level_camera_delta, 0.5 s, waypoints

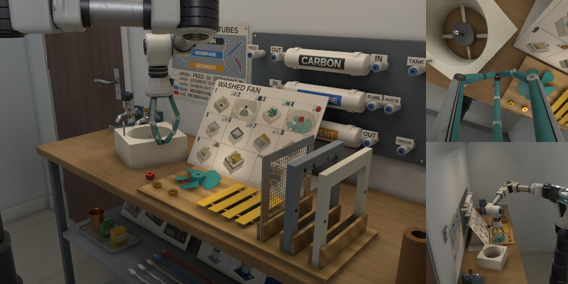R -166 413 1236, 0 100 0, 65 0 -76, 13, tips 0 -11 199, 12 6 199, -12 7 199. Base. Camera 513, 0 32 95, 100 1 0

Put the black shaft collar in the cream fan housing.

R450441607499524499487t500507498i490494496m511493496 B500500500
